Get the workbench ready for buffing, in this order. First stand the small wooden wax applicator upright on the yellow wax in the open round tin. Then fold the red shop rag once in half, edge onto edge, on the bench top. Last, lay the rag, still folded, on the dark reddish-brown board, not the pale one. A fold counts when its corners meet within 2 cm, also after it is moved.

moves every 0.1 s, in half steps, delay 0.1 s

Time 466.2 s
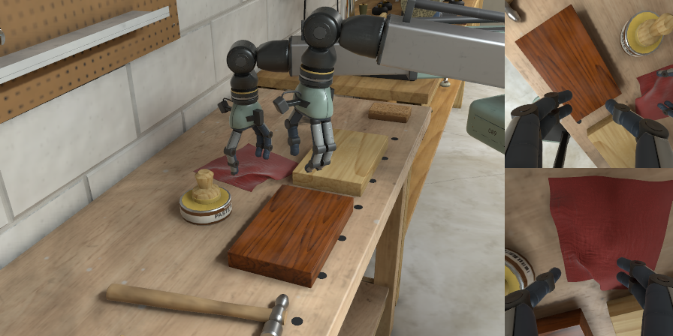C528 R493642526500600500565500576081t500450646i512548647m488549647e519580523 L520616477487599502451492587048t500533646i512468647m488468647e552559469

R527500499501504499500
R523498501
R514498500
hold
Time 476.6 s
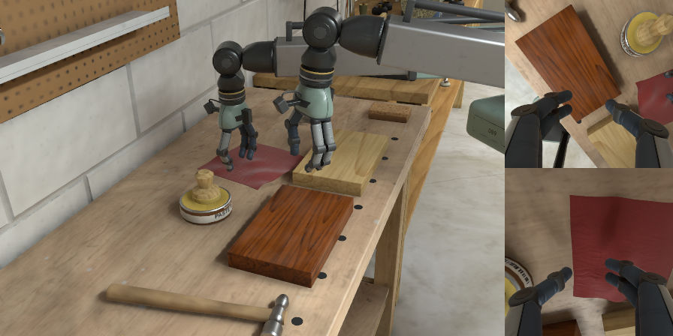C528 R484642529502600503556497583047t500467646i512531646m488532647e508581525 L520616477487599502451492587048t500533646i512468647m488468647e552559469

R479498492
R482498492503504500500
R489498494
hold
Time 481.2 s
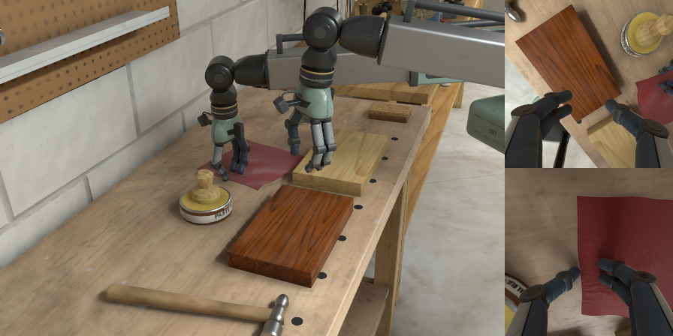C528 R481650528502600503559496581024t500479646i512520647m488521647e505587524 L521616477487599502451492587048t500533646i512468647m488468647e552559468

Rt500513496i500492497m500492497
R501504501t500513495i500491497m500491497
Rt500510497i500492498m500493498
Rt500504499i500496500m500497500
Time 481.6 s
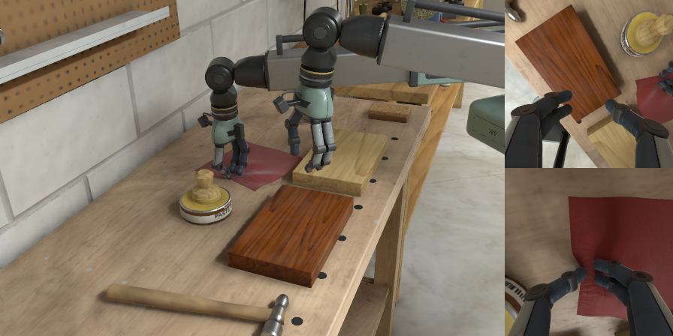C528 R481650528502600504559496581006t500490642i512513644m488513644e505588524 L520616477487599502451492587048t500533646i512468647m488468647e552559469

Rt500500501i500499501m500500501
Rt500498502m500502502
Ri500501501
hold
R501498499t500498501
R501492499t500492501i500507501m500507501
R501486499t500483502i500515502m500515502
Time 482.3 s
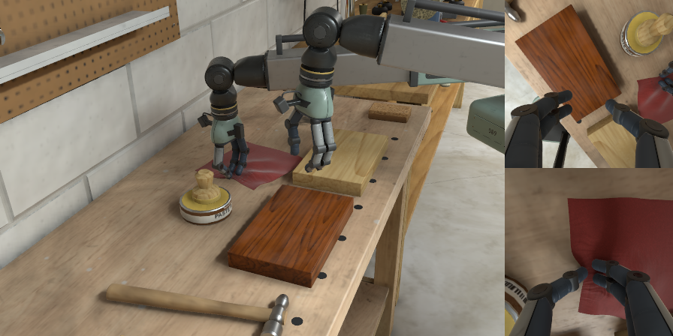C528 R481650528502600504559495581008t500488644i512513645m488514645e505587524 L520616477487599502451492587048t500533646i512468647m488468647e552559469

R500480500t500479501i500519501m500518501
R500476500t500484501
R501478501m500508500
R504482502
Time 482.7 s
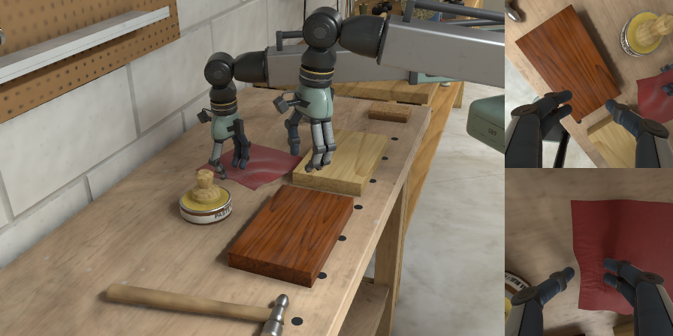C528 R481647528502600504559496581045t500468645i512531646m488531646e505585524 L520616477487599502451492587048t500533646i512468647m488468647e552559469

hold
Rt500499500
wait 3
R499504501
R496512504
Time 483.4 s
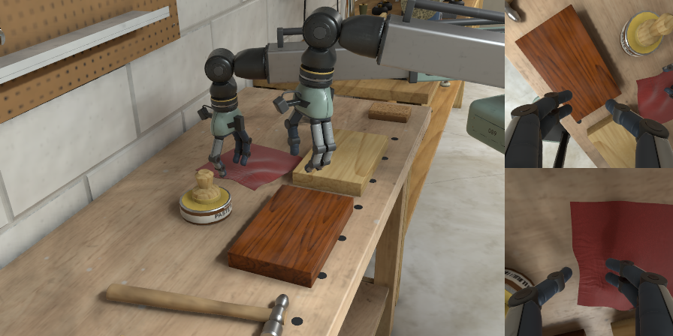C528 R481646529502600504559496581048t500467645i512532646m488532646e505584524 L520616477487599502451492587048t500533646i512468647m488468647e552559469

R493518507
R496516507
R497510506
hold
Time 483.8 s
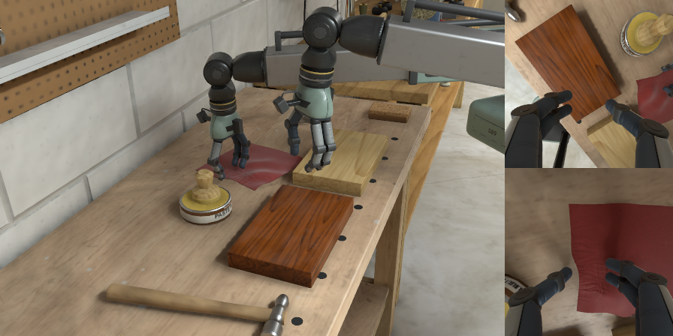C528 R480649530502600504559495581048t500467645i512532646m488532646e504586525 L520616477487599502451492587048t500533646i512468647m488468647e552559469

hold
R500498497
hold
hold
R501500499
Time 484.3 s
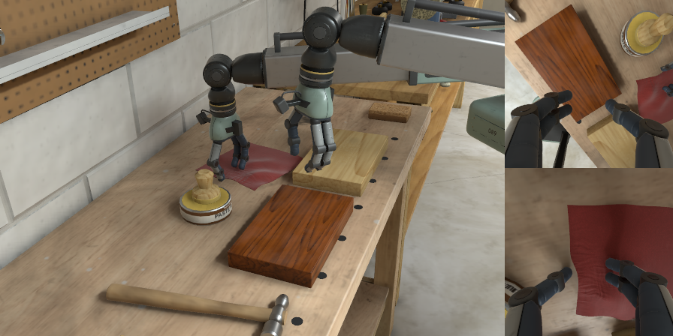C528 R480649530502600504559496581048t500467645i512532646m488532646e504587525 L520616477487599502451492587048t500533646i512468647m488468647e552559469

R501504499
R501506499
R501506499
R501508501
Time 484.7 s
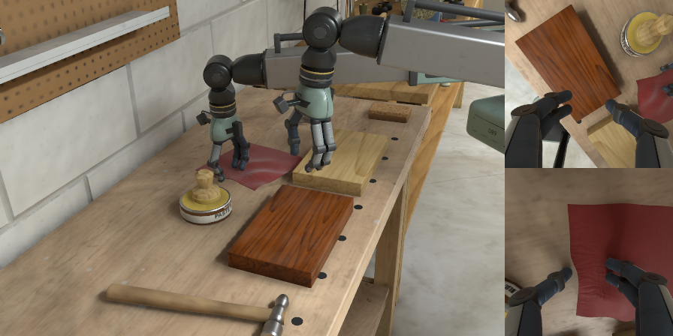C528 R480650530502600504559496581047t500467645i512532646m488532646e504587525 L521616477487599502451492587048t500533646i512468647m488468647e552559469

R501506501
hold
hold
Rt500505500i500494500m500494500
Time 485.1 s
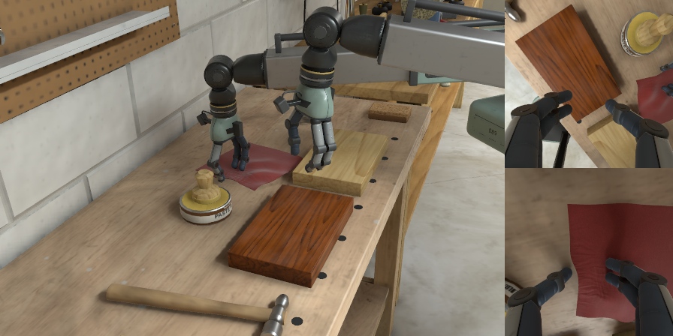C528 R480650530502600503558496581048t500467645i512532646m488532646e504587526 L521616477487599502451492587048t500533646i512468647m488468647e552559469

Rt500511500i500488500m500488500
Rm500488500
Rt500511500i500495500m500495500
R503504500t500505500i500496500m500496500
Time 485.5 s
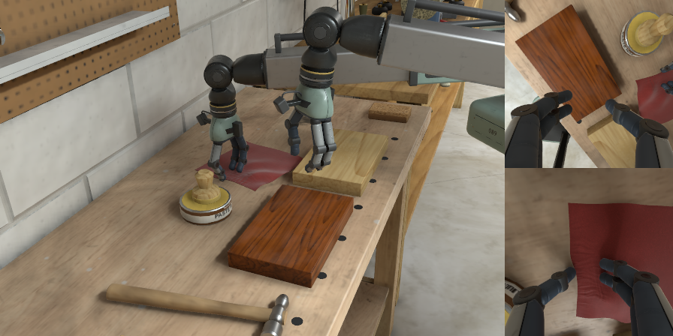C528 R480650530501600503558497581030t500475645i512522646m488521647e504587526 L521616477487599502451492587048t500533646i512468647m488468647e552559468

Rt500504500
R503506500t500502500
Rt500508498i500495499m500494499
Rt500513496i500492497m500491497
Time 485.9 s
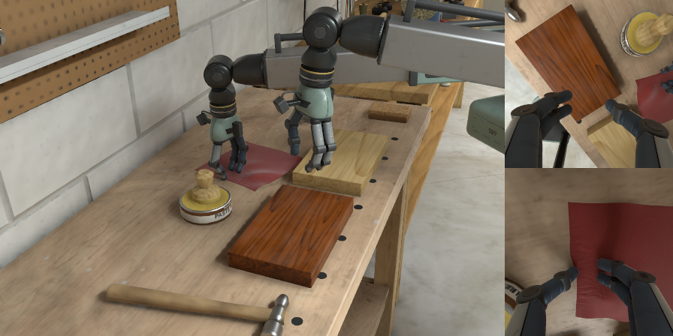C528 R480650530501600503559497581025t500477645i512519646m488519647e504587526 L521616477487599502451492587048t500533646i512468647m488468647e552559469

Rt500514496i500491497m500490497
Ri500493498
Rt500504500
R501500499500500500500t500500501i500499501m500499501
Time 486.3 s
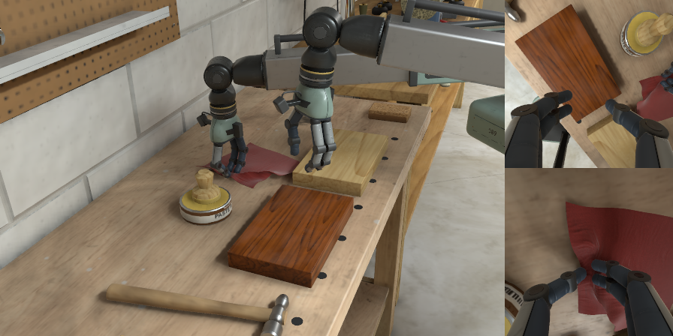C528 R480650530502600504559496581005t500488642i512511644m488511644e504588526 L520616477487599502451492587048t500533646i512468647m488468647e552559469

Rt500498501i500501501m500500501
Rt500497502i500502502
Rm500501502
Rt500497502i500503502
Ri500502501m500501501
hold
R499500499497500500500t500493501i500506501m500506501
R497500500t500485502i500515502m500516502
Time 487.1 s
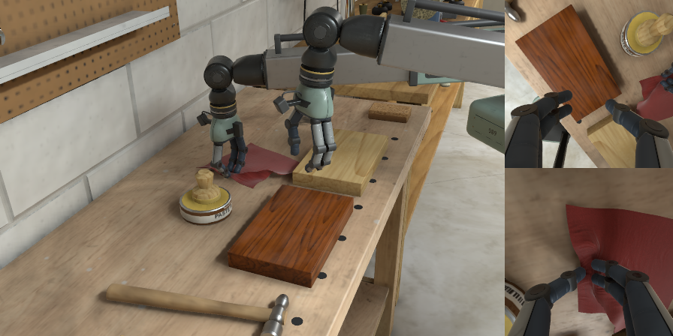C528 R480650530502600503559496581008t500486644i512512645m488511645e504587526 L521616477487599502451492587048t500533646i512468647m488468647e552559468

R496500501497500503500t500479501i500521501m500522501
R497500503499500501500t500481501i500520501m500521501
Rt500484500i500517499m500517499
R499500501t500489500i500513499m500513499
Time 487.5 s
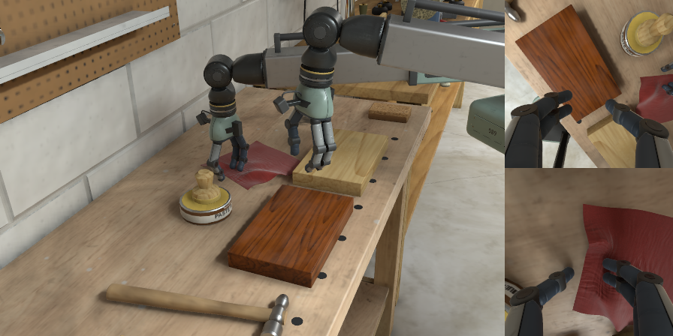C528 R480650531501600502558498581049t500466645i512532646m488532647e504587527 L521616477487599502451492587048t500533646i512468647m488468647e552559469

R497500500t500492500
R496500501i500501500m500501500
Rt500498501i500496501m500496501
R499500501i500495501m500495501
